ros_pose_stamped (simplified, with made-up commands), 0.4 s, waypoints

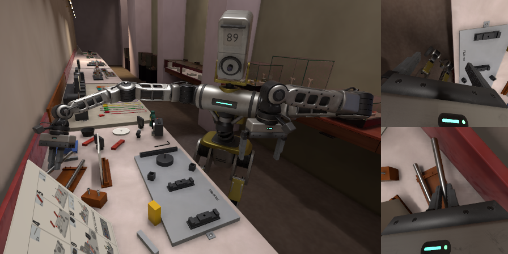R 604 -500 891, 44 17 -88, 35 -94 0, 14. L 381 199 1031, 0 0 -100, 50 -87 0, 110. Base. Camera 1008 204 1354, -86 -35 -38, -40 91 7
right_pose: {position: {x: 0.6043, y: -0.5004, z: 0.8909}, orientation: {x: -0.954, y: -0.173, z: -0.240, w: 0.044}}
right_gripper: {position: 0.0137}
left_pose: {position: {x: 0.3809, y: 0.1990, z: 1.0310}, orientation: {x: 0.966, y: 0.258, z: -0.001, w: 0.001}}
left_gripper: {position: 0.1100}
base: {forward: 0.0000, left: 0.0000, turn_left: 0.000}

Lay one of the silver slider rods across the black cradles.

right_pose: {position: {x: 0.5904, y: -0.4323, z: 0.9714}, orientation: {x: -0.947, y: -0.209, z: -0.240, w: 0.052}}
right_gripper: {position: 0.0003}
left_pose: {position: {x: 0.3807, y: 0.1989, z: 1.0312}, orientation: {x: 0.966, y: 0.258, z: 0.000, w: 0.001}}
